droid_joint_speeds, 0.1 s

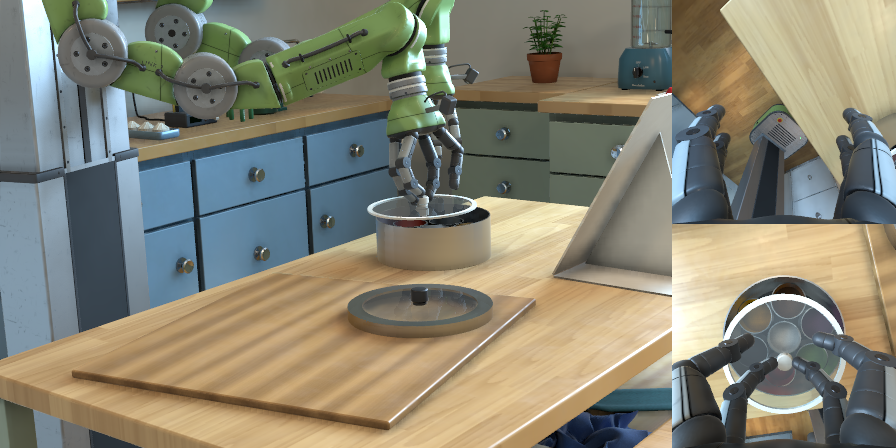R joints -36 14 44 51 124 125 -81, 543 79 104, 23 -9 -97, -34 -94 1, 60, tips 18 -38 139, 18 38 139, -18 17 149, -18 -15 148. L joints 25 -23 79 59 117 152 -135, 432 361 127, -1 0 -100, 69 -73 0, 126, tips 18 74 147, 18 -74 147, -18 -74 147, -18 74 147. Torso joints 783. Base. Camera 1224 -1503 446, -46 86 -22, 89 46 -5

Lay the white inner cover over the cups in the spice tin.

[0.07, 0.18, -0.12, -0.11, 0.02, -0.12, 0.01, 0.52, 0.000, 0.000, 0.000, 0.000, 0.000, 0.000, 0.000, 0.000, 0.000, 0.000, 0.000, 0.000, 0.00, 0.01, -0.01, 0.00, 0.00, 0.00, 0.00, 0.00, 0.000, 0.000, 0.000, 0.000, 0.000, 0.000, 0.000, 0.000, 0.000, 0.000, 0.000, 0.000, 0.000, 0.000, 0.000, 0.00]
